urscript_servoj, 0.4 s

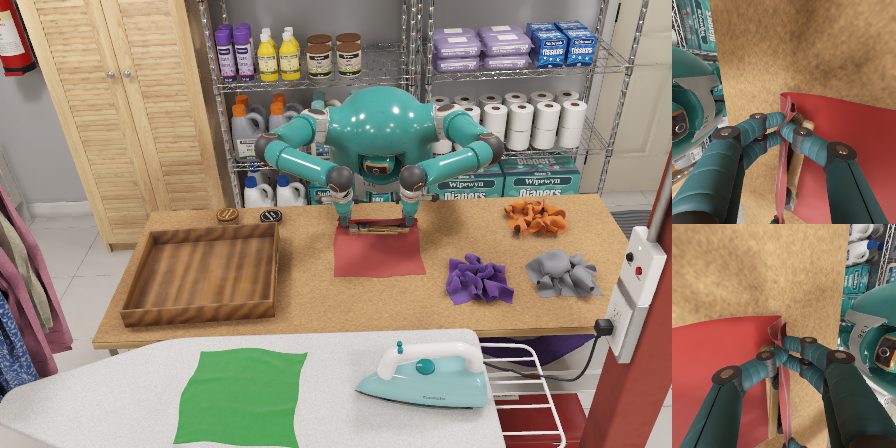R joints 128 54 -84 80 127 -106 -123, 481 -120 60, -47 0 -88, -88 0 47, 0, tips 0 -4 142, 12 6 145, -12 5 145. L joints 126 47 -79 76 -56 107 62, 481 75 56, -47 0 -88, 88 0 -47, 0, tips 0 4 142, 12 -7 145, -12 -7 145. Torso joints 333. Base. Camera 1967 -32 1102, -81 -6 -58, -4 100 -5
servoj([2.2343, 0.9378, -1.4731, 1.3943, 2.2217, -1.8493, -2.1427]) # right
rq_move(255) # right
set_thumb([0.000, -0.004, 0.142]) # right
set_index([0.012, 0.006, 0.145]) # right
set_middle([-0.012, 0.005, 0.145]) # right
servoj([2.1925, 0.8168, -1.3746, 1.3343, -0.9691, 1.8688, 1.0797]) # left
rq_move(255) # left
set_thumb([0.000, 0.004, 0.142]) # left
set_index([0.012, -0.007, 0.145]) # left
set_middle([-0.012, -0.007, 0.145]) # left
set_torso([0.333])
set_base([0.000, 0.000, 0.0000])

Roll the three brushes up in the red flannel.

servoj([2.2176, 0.9021, -1.4821, 1.3201, 2.2256, -1.8788, -2.1796]) # right
set_thumb([0.000, 0.011, 0.134]) # right
set_index([0.012, -0.008, 0.138]) # right
set_middle([-0.012, -0.007, 0.138]) # right
servoj([2.1911, 0.7869, -1.4007, 1.2639, -0.9564, 1.8852, 1.0371]) # left
set_thumb([0.000, -0.010, 0.134]) # left
set_index([0.012, 0.007, 0.138]) # left
set_middle([-0.012, 0.007, 0.138]) # left
